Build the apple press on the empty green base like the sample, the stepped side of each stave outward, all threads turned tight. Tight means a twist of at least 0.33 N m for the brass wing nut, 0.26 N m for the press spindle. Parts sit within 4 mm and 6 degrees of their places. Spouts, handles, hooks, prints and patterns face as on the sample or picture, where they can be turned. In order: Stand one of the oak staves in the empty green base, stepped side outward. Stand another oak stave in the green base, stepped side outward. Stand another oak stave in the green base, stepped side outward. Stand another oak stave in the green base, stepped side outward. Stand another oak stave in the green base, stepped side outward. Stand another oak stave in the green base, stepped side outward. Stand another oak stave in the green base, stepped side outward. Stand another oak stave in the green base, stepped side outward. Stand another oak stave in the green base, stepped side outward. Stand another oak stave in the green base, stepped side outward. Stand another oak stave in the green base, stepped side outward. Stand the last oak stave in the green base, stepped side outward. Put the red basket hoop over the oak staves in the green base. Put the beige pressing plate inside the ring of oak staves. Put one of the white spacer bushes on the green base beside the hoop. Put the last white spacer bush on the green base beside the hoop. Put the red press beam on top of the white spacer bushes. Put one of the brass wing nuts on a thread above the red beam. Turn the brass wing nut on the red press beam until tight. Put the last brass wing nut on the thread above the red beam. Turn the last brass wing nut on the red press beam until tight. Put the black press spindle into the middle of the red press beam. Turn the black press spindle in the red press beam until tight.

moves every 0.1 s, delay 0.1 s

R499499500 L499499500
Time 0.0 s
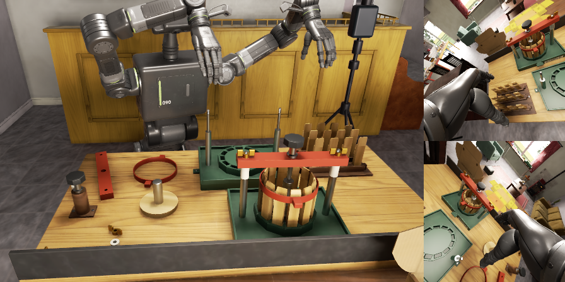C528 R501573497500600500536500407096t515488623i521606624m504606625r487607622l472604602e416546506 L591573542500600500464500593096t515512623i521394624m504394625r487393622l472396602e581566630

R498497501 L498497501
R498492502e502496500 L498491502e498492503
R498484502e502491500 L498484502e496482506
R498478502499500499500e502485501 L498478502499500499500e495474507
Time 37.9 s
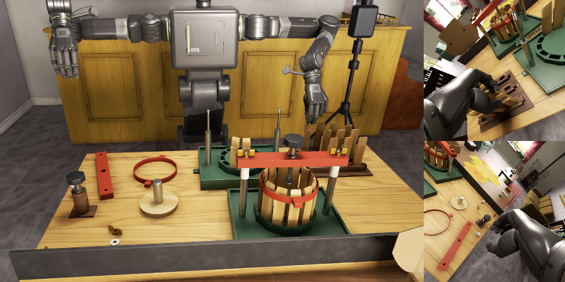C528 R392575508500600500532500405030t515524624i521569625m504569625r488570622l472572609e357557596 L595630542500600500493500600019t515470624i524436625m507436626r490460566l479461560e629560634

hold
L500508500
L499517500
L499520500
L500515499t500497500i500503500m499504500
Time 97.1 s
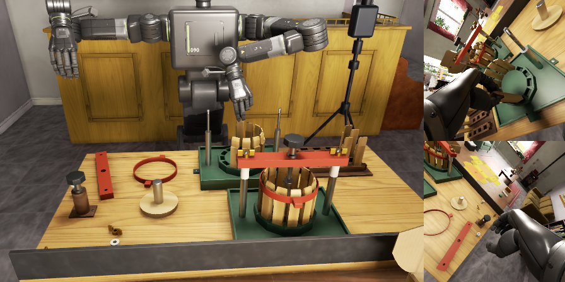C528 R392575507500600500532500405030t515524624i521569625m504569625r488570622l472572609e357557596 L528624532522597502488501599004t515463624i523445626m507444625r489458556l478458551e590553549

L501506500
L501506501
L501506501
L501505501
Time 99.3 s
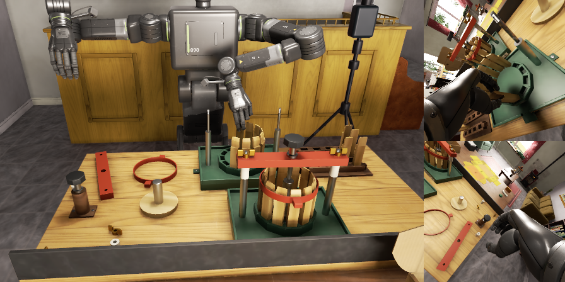C528 R392575507500600500532500405030t515524624i521569625m504569625r488570622l472572609e357557596 L528632532523597503487500599019t514470625i524436626m507436625r490459561l478460556e589559548

L501498501r500500502
L501490501l500500502
Re500500501 L501480500e500485500
L502470500
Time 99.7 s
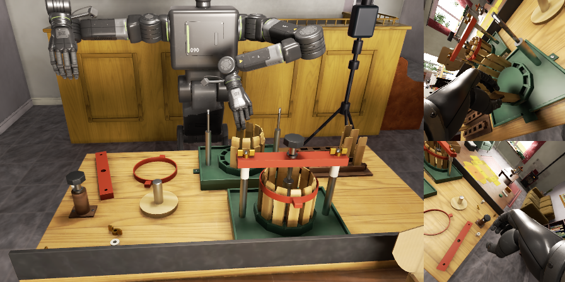C528 R392575507500600500532500405030t515524624i521569625m504569625r488570622l472572609e357557596 L528631532523597503487500599019t515470625i524436626m507436625r490460566l479461559e589558548

L503465500
L507463500
L513464498500500501500
L524466496500500502500e529478524
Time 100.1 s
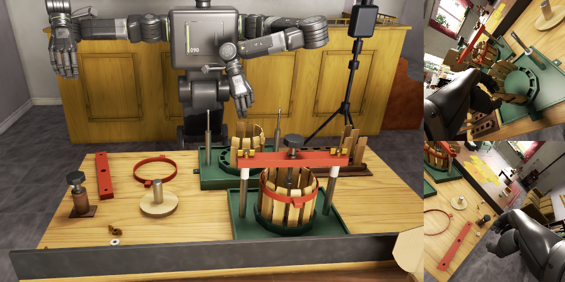C528 R392575507500600500532500405030t515524624i521569625m504569625r488570622l472572609e357557596 L529618531523597503487500599019t515471625i524436626m507436625r490460566l478461559e592549550

L534469494500500502500e538480533
L548475492500501503500
L558480489499501504500
L565486488499501504500
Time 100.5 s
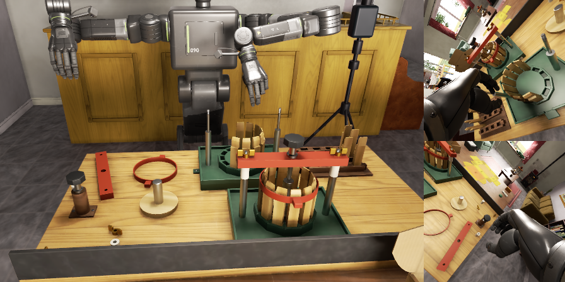C528 R392575507500600500532500405030t515524624i521569625m504569625r488570622l472572609e357557596 L542605529520598503488500599019t515471625i524436626m507436625r490460566l478461559e607542564

L565490488499501504500
L565497487500501504500
L564504487500501504500
L563512488500501504500
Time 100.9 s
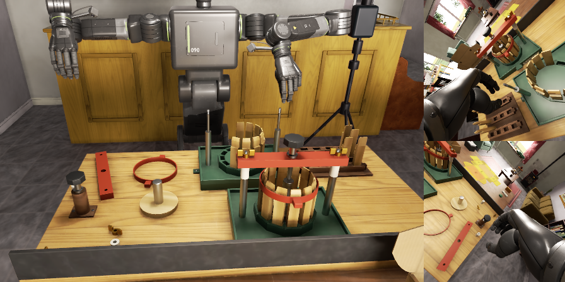C528 R392575507500600500532500405030t515524624i521569625m504569625r488570622l472572609e357557596 L569601523513599502489500599019t515471625i524436626m507436625r490460566l478461559e625548592

L562519488499501504500
L560526488499502504500
L558530488499502504500
L557532489499501504500
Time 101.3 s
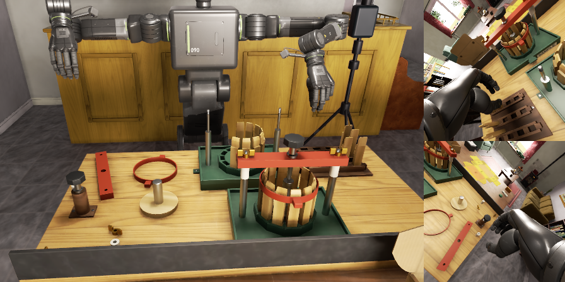C528 R392575507500600500532500405030t515524624i521569625m504569625r488570622l472572609e357557596 L594609518507600501491500600019t515471625i524436626m507436625r490460566l478461559e630555610

L555532489499501503500
L550529490500501503500
L542526491e500500494
L527523494499500501500e500500493
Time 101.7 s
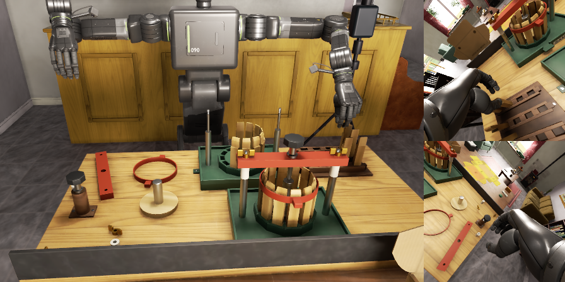C528 R392575507500600500532500405030t515524624i521569625m504569625r488570622l472572609e357557596 L616622514501600501493499600019t515471625i524436626m507436625r490460566l478461559e630557613

L513520497499500501500e500500494
L504512499e501501496
L501503500e500500498
hold
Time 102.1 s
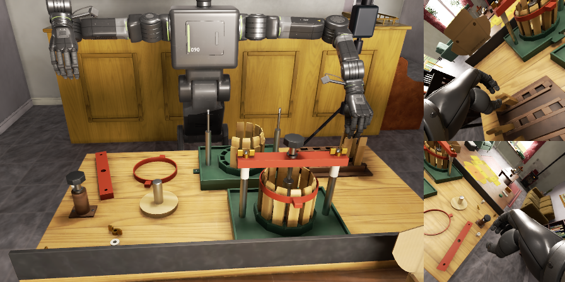C528 R392575507500600500532500405030t515524624i521569625m504569625r488570622l472572609e357556596 L624630512500600500493500600019t515471625i524436626m507436625r490460566l478461559e630557610

hold
hold
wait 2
L499499499
hold
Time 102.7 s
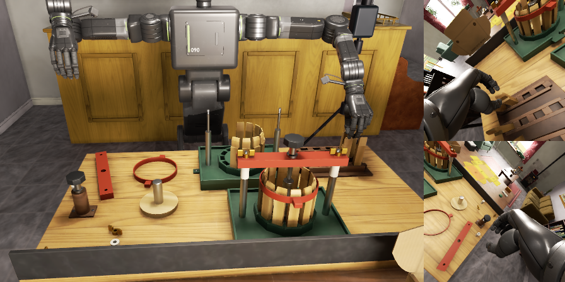C528 R392575507500600500532500405030t515524624i521569625m504569625r488570622l472572609e357556596 L624630512500600500493500600019t515471625i524436626m507436625r490460566l478461559e630557611

hold
L499500500
hold
hold
L500508500
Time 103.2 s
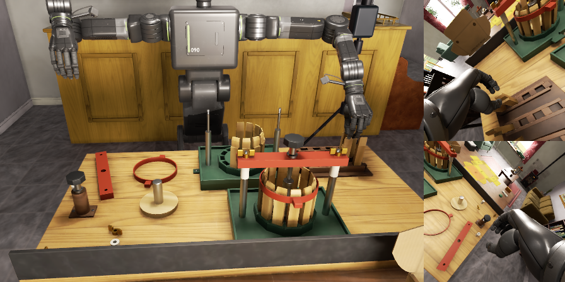C528 R392575507500600500532500405030t515524624i521569625m504569625r488570622l472572609e357556596 L624630512500600500493500600019t515471625i524436626m507436625r490460566l478461559e630557610

L500517500
L500519500
L500515500t500496500i500505500m500503500
L500509500t500494500i500507500m500505500
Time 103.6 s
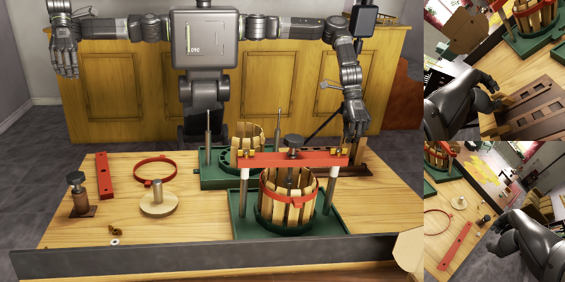C528 R392575507500600500532500405030t515524624i521569625m504569625r488570622l472572609e357556596 L624636512500600500493500600019t515471625i524436626m507436625r490460566l478461559e630558608

Lt500494500i500507500m500505500
Lt500494500i500507499m500505500
Lt500495500i500507500m500505500
Lt500499500i500502500m500506500
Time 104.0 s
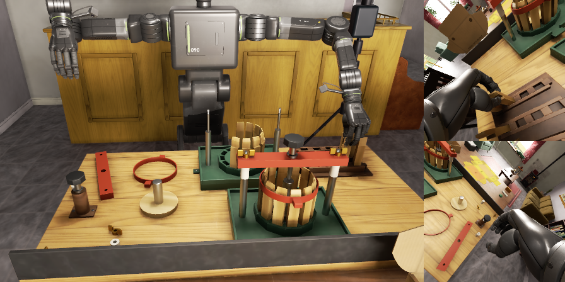C528 R392575507500600500532500405030t515524624i521569625m504569625r488570622l472572609e357556596 L624638512500600500493500600007t515465625i524443626m507442626r490460566l478461559e630559608

Lt500495498i499503498m499502499
Lt501489496i498506497m499503498r500500499l501500499
Lt502482494i498507496m499504497r500500497l501500497
Lt502483494i498508497m500506497
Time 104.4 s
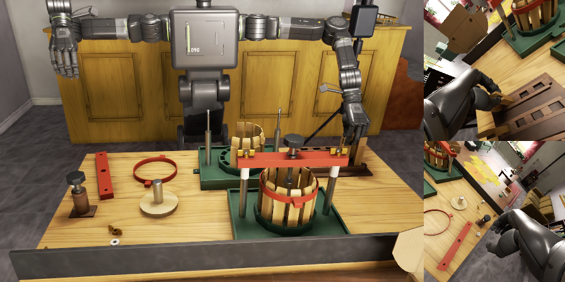C528 R392575507500600500532500405030t515524624i521569625m504569625r488570622l472572609e357556596 L624638512500600500493500600005t515464625i524445626m506444626r490460566l478461559e630559608

L500498500r500500497l501499497
L500492500r500500497l501499498
L499485500i498510496l501499498
L496476501500499500500r500500497l500500498
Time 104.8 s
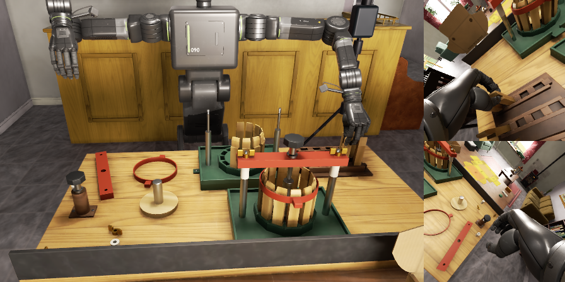C528 R392575507500600500532500405030t515524624i521569625m504569625r488570622l472572609e357556596 L624637512500600500493500600004t515463624i524445626m507444625r490460562l479460555e630558608

L491468501
L480460503500497500500r500499497l500500498
L469456505500496500500
L461453506500495500500
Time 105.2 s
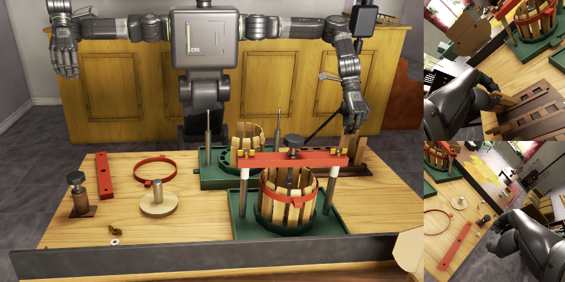C528 R392575507500600500532500405030t515524624i521569625m504569625r488570622l472572609e357556596 L620625513500600500491500600003t515463624i524445626m507444625r490460559l479460553e630557612

L459451506500494500500i498509497r500499499l500499499
L458451506500494500500
L458451506501494500500
L458452506501494500500i498509496r500499499l500499499e496483481
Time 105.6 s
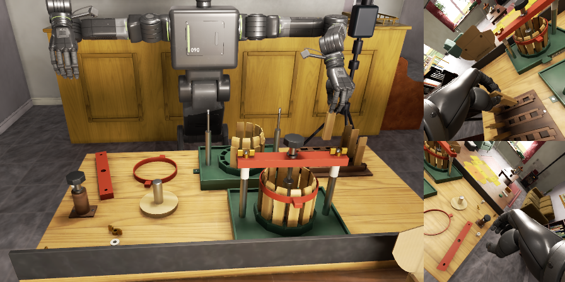C528 R392575507500600500532500405030t515524624i521569625m504569625r488570622l472572609e357556596 L603605515500600499483501598003t515463624i524445626m507444625r490459557l478459552e630555613

L458452506500494500500
L456452507500494500500
L454456507501494501500
L449463508501493501500
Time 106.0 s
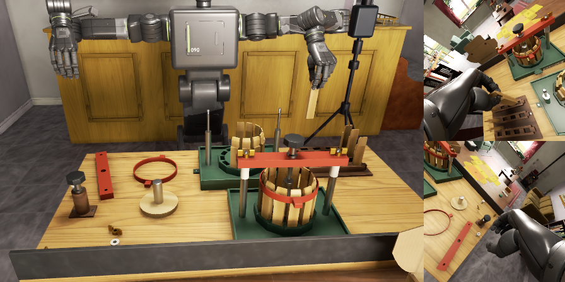C528 R392575507500600500532500405030t515524624i521569625m504569625r488570622l472572609e357556596 L586585518500600499474501596003t515463624i524445626m507444625r490458556l478458551e629548604

L444473508500492500500e480469458
L440486509500491500500e473467454
L438496510500491500500e466468451
L438506510500491500500e460472449
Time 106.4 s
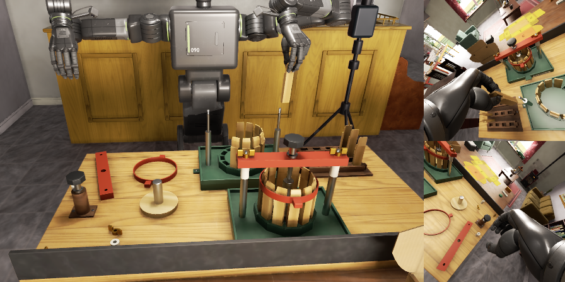C528 R392575507500600500532500405030t515524624i521569625m504569625r488570622l472572609e357557596 L563574522500600499463501593003t515463624i524445626m507444625r490458556l478458551e621536587

L439513510500491501500e453477449
L441519510501491501500e448483450
L443522510500492501500e443489453
L454525508500493500500
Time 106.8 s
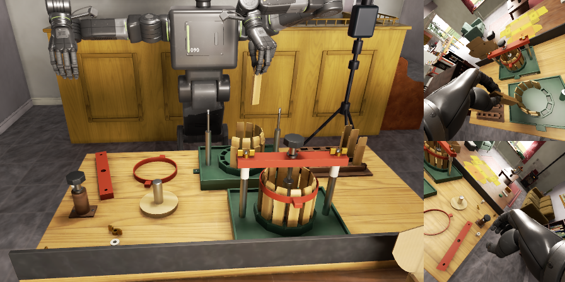C528 R392575507500600500532500405030t515524624i521569625m504569625r488570622l472572609e357557596 L537579526501600499451501587003t515463624i524445626m507444625r490458556l478458551e602526566

L467529506500495501500e459498474
L479532504500497501500e469498483
L488533503500498501500e477504486
L494534502
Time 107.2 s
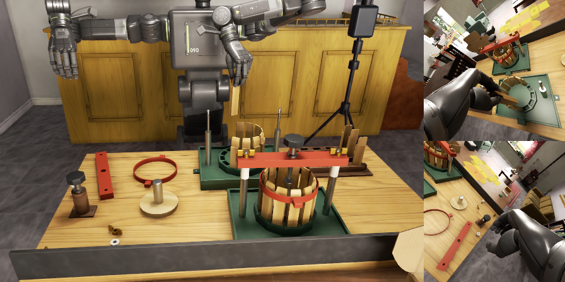C528 R392575507500600500532500405030t515524624i521569625m504569625r488570622l472572609e357557596 L521591528501600499445501583003t515463624i524445626m507444625r490458556l478458551e584524554

L497535501
L499536501
L500536501
L501536501
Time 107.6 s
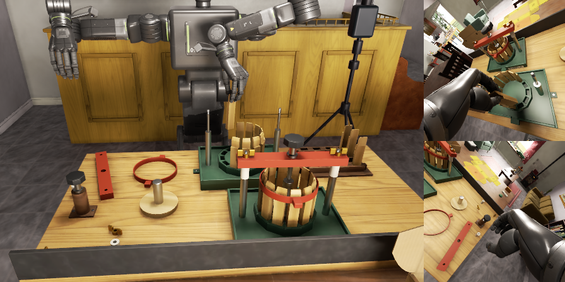C528 R392575507500600500532500405030t515524624i521569625m504569625r488570622l472572609e357557596 L519605528501600499444501583003t515463624i524445626m507444625r490458556l478458551e579531548

L502534501t502486495m499507496r499499499e492519492
L502529501
L501522500
L501513501
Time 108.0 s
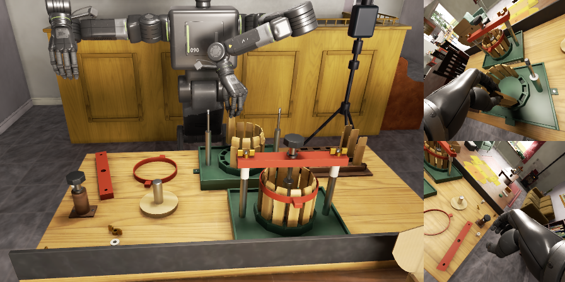C528 R392575507500600500532500405030t515524624i521569625m504569625r488570622l472572609e357557596 L519620528501600499444501583003t515463624i523445626m506444625r490457556l478458551e577540545

L501504501
hold
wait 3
L502498501
hold
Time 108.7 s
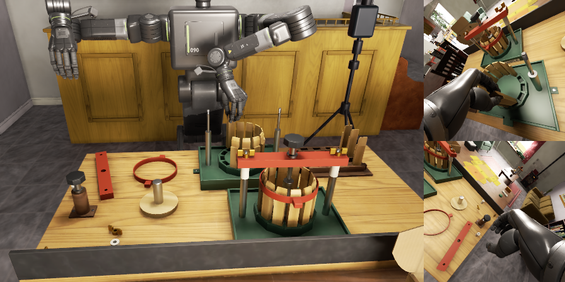C528 R392575507500600500532500405030t515524624i521569625m504569625r488570622l472572609e357557596 L519623528500600499444501583003t515463624i523445626m506444625r490457556l478458551e576542544

hold
hold
L501502500501497500500
L502504500502495500500
L501505500502496500500
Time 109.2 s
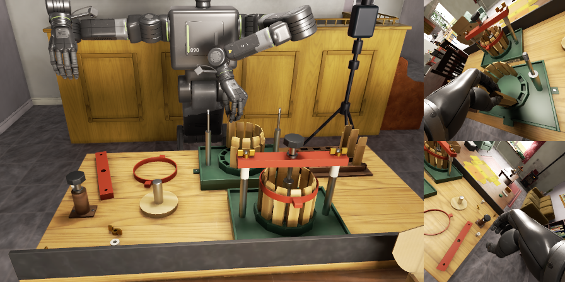C528 R392575507500600500532500405030t515524624i521569625m504569625r488570622l472572609e357557596 L520623528500600500443501582003t515463624i523445626m506444625r490457556l478458551e576542544

L501505500
L501506501
L501506501
L501506501
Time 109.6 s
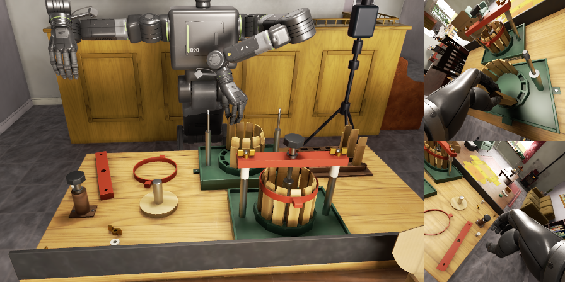C528 R392575507500600500532500405030t515524624i521569625m504569625r488570622l472572609e357557596 L520626528501600502440499580003t515463624i523445626m506444625r490457556l478458551e576544543

L501505501
hold
hold
hold
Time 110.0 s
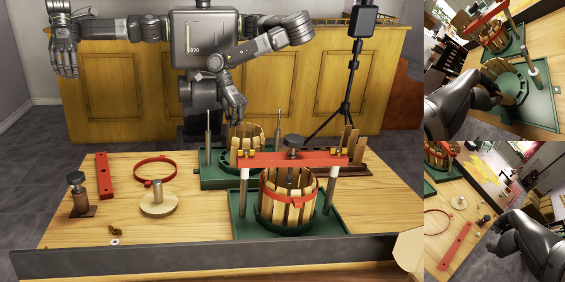C528 R392575507500600500532500405030t515524624i521569625m504569625r488570622l472572609e357557596 L520628528501600502440499580003t515463624i523445626m506444625r490457556l478458551e575546543

L501505501
L501510501
L501511501e496506498
L501508500t501489496i499507497m500504498e495501498
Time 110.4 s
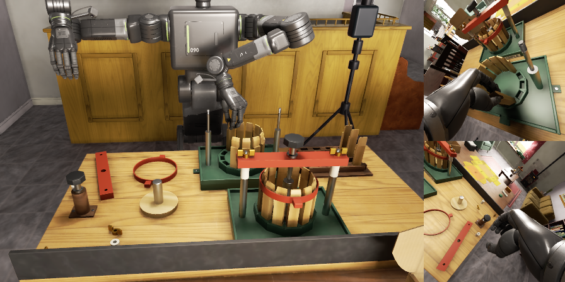C528 R392575507500600500532500405030t515524624i521569625m504569625r488570622l472572609e357557596 L520631529501600502440499580003t515463624i523445626m506444625r490457556l478458551e575548543

Lt500496499i500502499m500502499e497501499
Lt500501500i500499500m500499500
Lt500501500i499499500m500499500
L501499501t500502500i499498500m500498500
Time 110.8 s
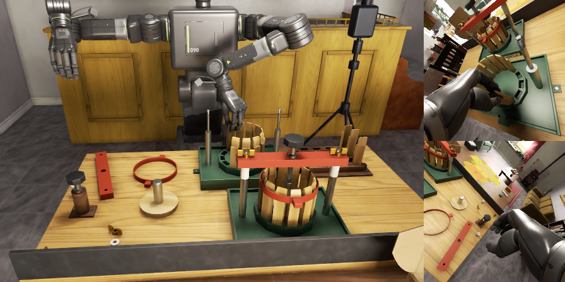C528 R392575507500600500532500405030t515524624i521569625m504569625r488570622l472572609e357557596 L520633528501600502440499580006t515465625i524444626m507443625r490457556l478458551e574548542

Lt500502500i500498500m500498500
Lt500505500i500493500m500495500r500501501l500501501
Li500493500m500495500r500501502
Li500495500r500502506l501502505
Lr500501504l501501504
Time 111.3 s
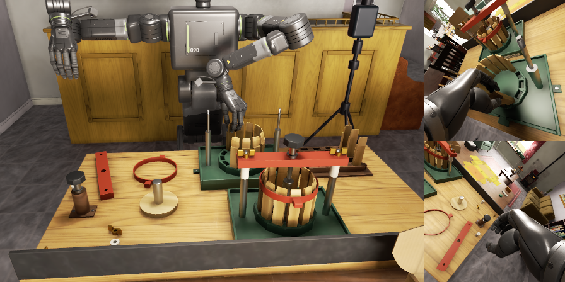C528 R392575507500600500532500405030t515524624i521569625m504569625r488570622l472572609e357557596 L520633528501600502440499580016t515469625i523438626m507438625r490458557l478459551e574548542

L501498501l501501506
L501490501r501502503
L502481501r501502503l501501503
L504472501r500501503l500500502
